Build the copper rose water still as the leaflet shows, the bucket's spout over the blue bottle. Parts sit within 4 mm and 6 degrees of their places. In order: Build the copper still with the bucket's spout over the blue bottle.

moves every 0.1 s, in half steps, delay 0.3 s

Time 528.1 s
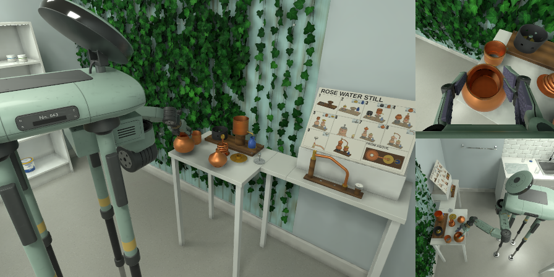C526 R462651585516569570598500478072e366595517

R499484493
R500470489
R510454484500502500500
R524448487500504500500e513464501
R547444504501508501500e531462520
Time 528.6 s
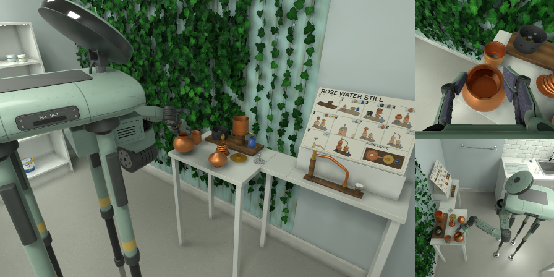C526 R461650584516569570598500478072e366594516

R570442523503510500500e553466538
R581450537501510499500
R585456547501510499500
R585464553501512499500
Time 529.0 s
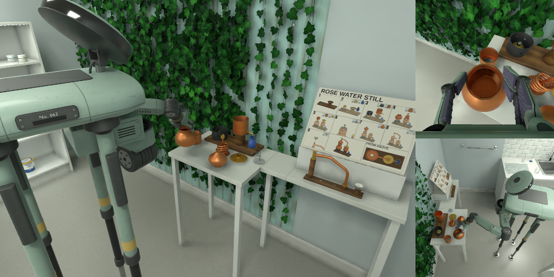C526 R467639583518570570597500475072e369587517

R588470556500512500500
R583478559501512499500
R584482563501512499500
R580490567501512499500
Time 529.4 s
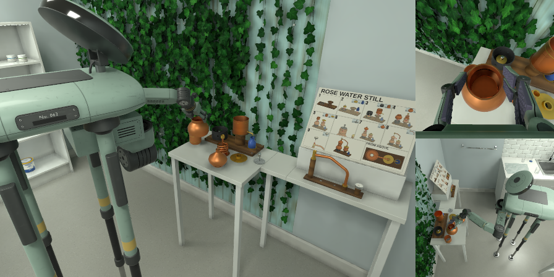C526 R485630593524570568595500467072e383583528

R578498569501510499500
R564510566503508500500
R549520559503506500500
R526526539
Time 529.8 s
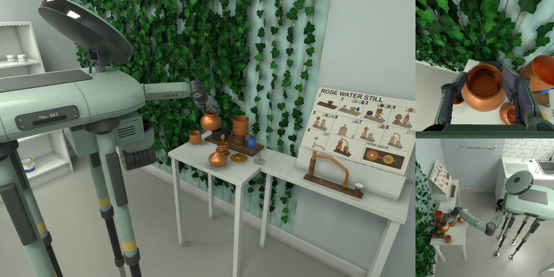C526 R503626607529570565591499459072e399585538

R512524523501502499500e516512507
R503516508
hold
hold
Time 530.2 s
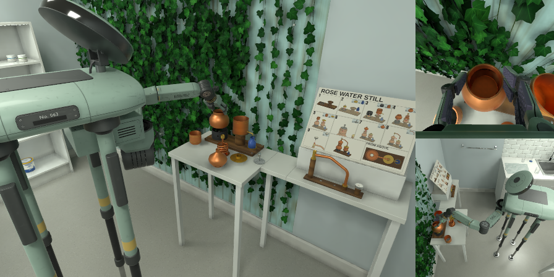C526 R514630619532569564590500455072e411590544

hold
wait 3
R497506500
R497514500
R497518500
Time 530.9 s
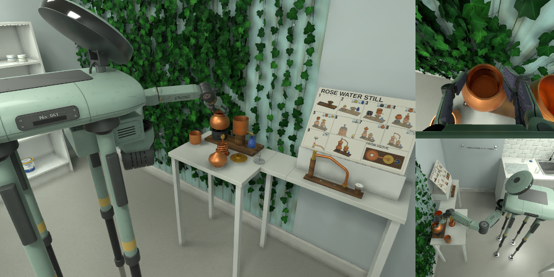C526 R514633620533569564589500455072e411591544

R500516500
R500514500499500501500
R501512499
R499508499
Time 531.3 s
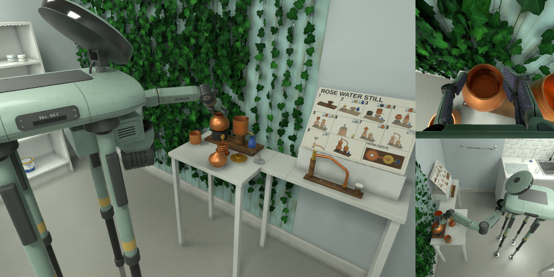C526 R514635620533569564589500455072e411592544

R499502499
hold
hold
R500502500501500501511
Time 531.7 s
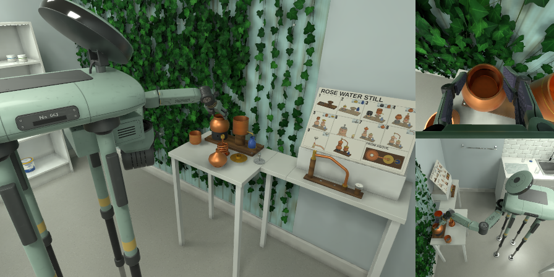C526 R514638620533570564589500455072e411594544

hold
hold
hold
hold
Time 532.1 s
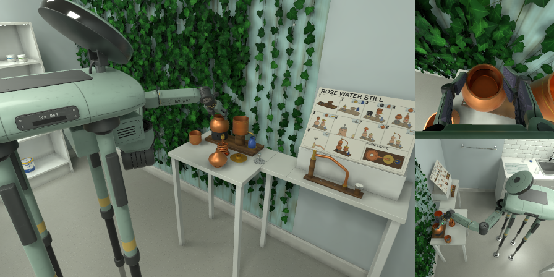C526 R514638620533569564589500455074e411594544

hold
R497494497
R494482492
R491470480
R490462468500502500500
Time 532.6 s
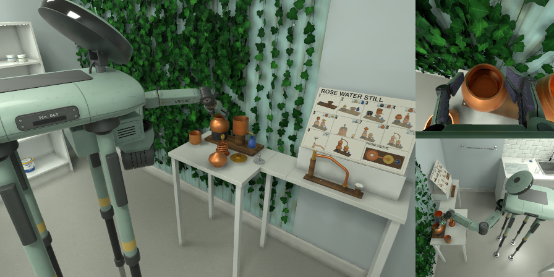C526 R514638620532569564589500455084e411594544

R490464448500504500500
R487472428501506499500
R489482411503508497460
R491492404503508497460
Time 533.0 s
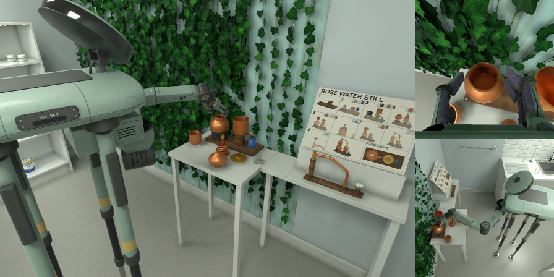C526 R512632615533569564589500454084e408590543

R492504400503508500460
R495512400503510500460
R498520400503510497500e473496488
R501528405503508497500
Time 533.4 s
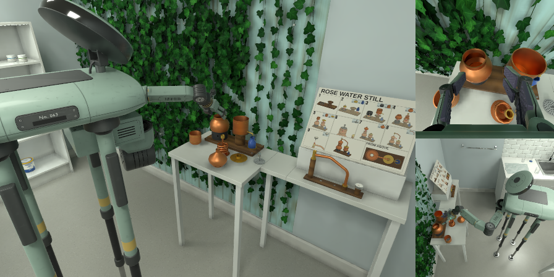C526 R510628595538567564586500450073e399586538

R504536419501508499500
R509542448500506500500
R511542477500504500500
R511536497
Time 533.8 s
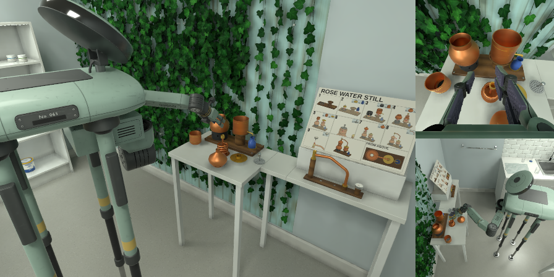C526 R510633575543564563583500444038e393586536

R509524503
R506510503
hold
hold
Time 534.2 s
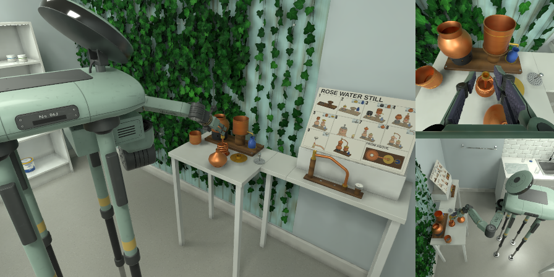C526 R512641570544564563581500442037e395590538

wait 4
R504512507
R509524514
R513532518e516518510
R514536517e516516510
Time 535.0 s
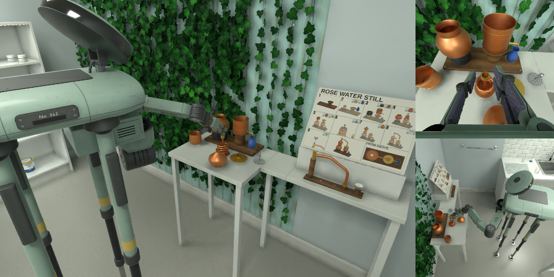C526 R512642571545564562581500442037e395591538

R513530515
R509522511
R506512506
hold
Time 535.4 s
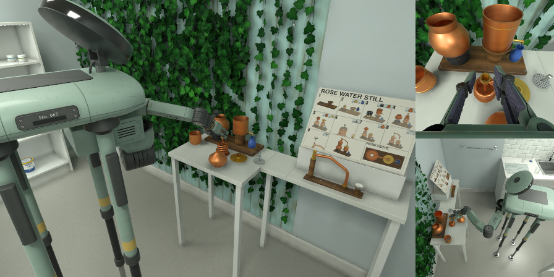C526 R515649575544564562581500442037e398595540

hold
R499500499500500500476
hold
hold
hold
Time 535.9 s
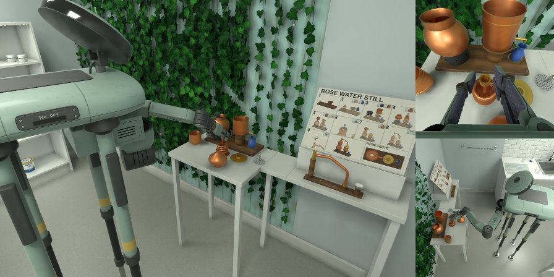C526 R516651576545564562581500442037e400597541

hold
hold
hold
hold
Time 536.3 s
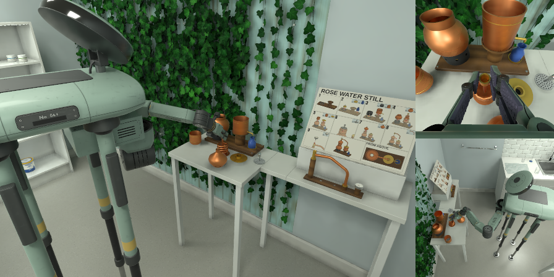C526 R516651576545564562581500442022e399597541

R499498501
R500492503
R501484501
R501482499
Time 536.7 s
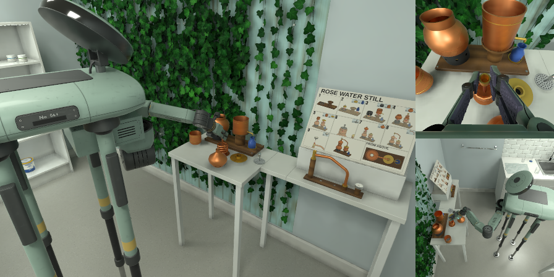C526 R516651576545564562581500442021e399597541

R499482499
R500488500
R500494500
R500498500501500499500
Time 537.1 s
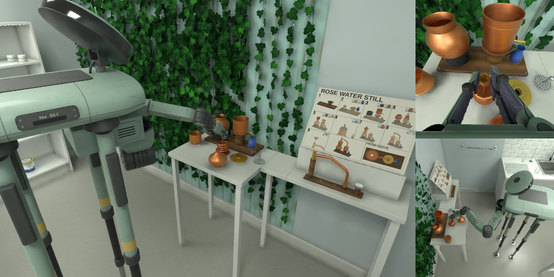C526 R516649576544564562581500442021e399596541

hold
hold
R499486499
R497470494
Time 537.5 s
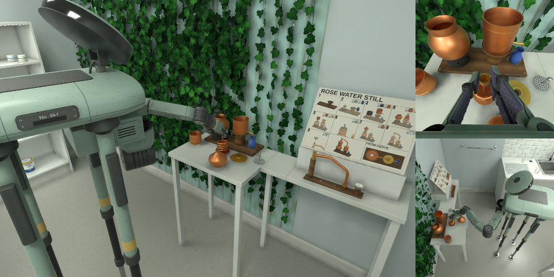C526 R516647576545564563581500442021e399595541

R493448490
R491430486e489454483
R493414485e490444479
R498402487e498450482
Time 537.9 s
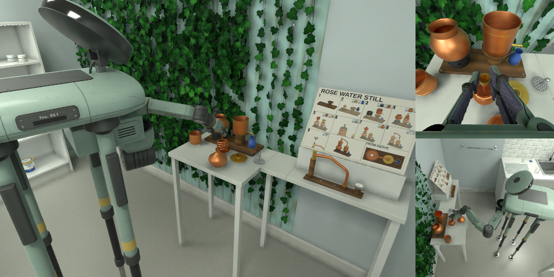C526 R516644575545564563581500442021e398593540

R508398497e507480496
R520400508e524488504
R534408520e540496514
R545410528e555502521
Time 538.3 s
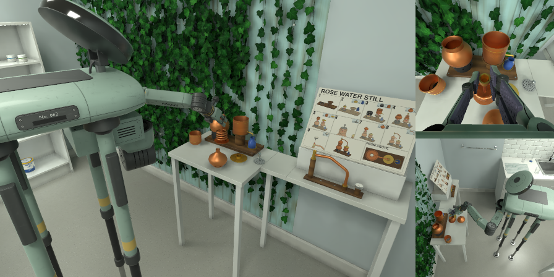C526 R514627572545564563581500442021e397583536

R554426539e565496519
R564442552501498499500
R571462559
R573480563
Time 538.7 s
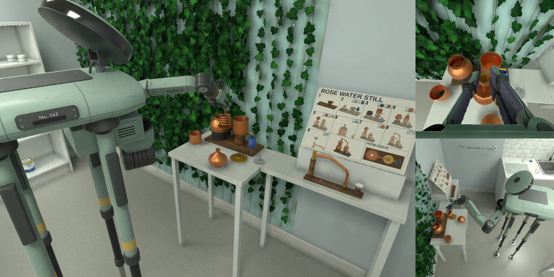C526 R521606576545564562581500442021e404582539

R564502560
R550520552
R531526534
R516526518
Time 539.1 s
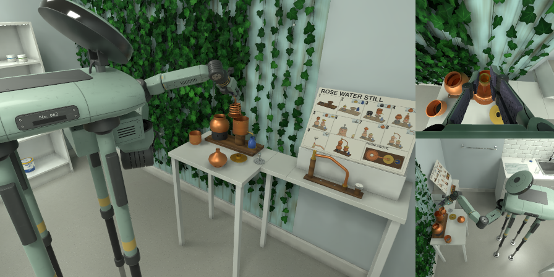C526 R535597588544565562582500443021e421580542

R503516506
R499506501
hold
R500500500
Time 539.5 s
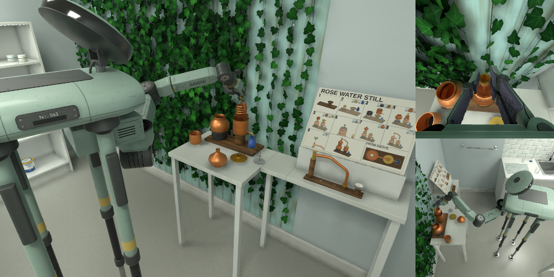C526 R543602596544564563582500443021e429583544

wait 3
R500508500
R499518501
R499524501
R500522500
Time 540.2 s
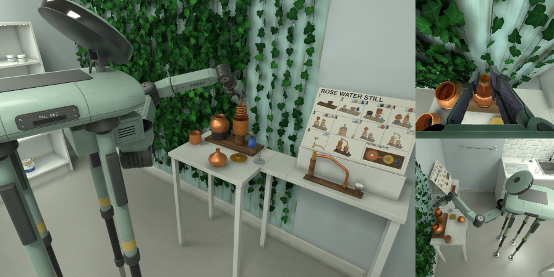C526 R543603596544564563582500443021e428583544

R500522500
R500526500
R500532500
R500538500
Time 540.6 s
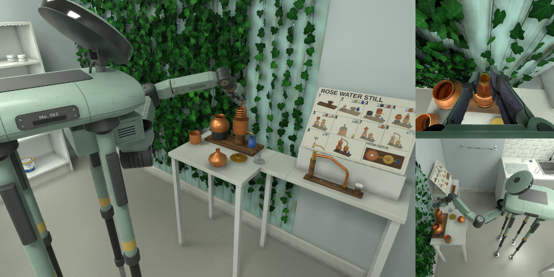C526 R543607597544564563582500443021e428586545

R500544500
R499548499
R499544499
R500536500
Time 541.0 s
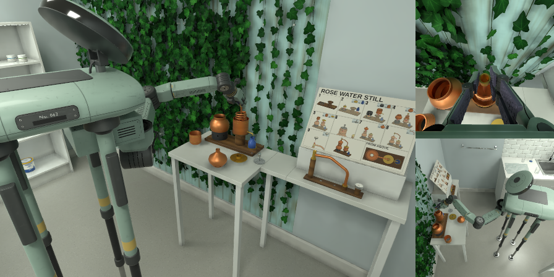C526 R543614597544564563582500443021e427589546

R500528500
R501520499
R500510500
R499504499
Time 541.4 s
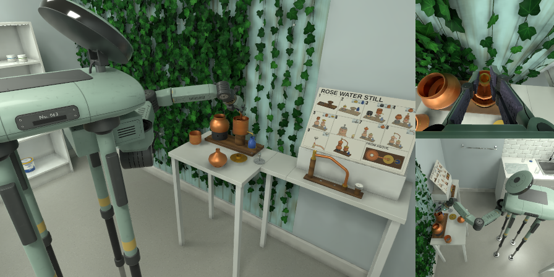C526 R543624597544564563582500443021e426593547

hold
hold
R500500500500500500515
hold
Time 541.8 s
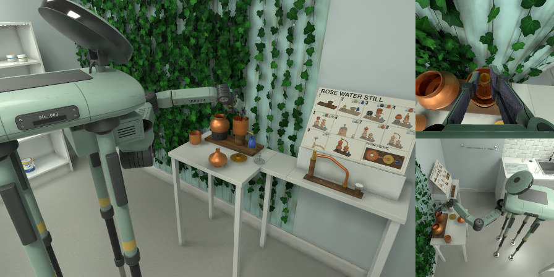C526 R543627597544564563582500443021e426595547

hold
hold
hold
hold
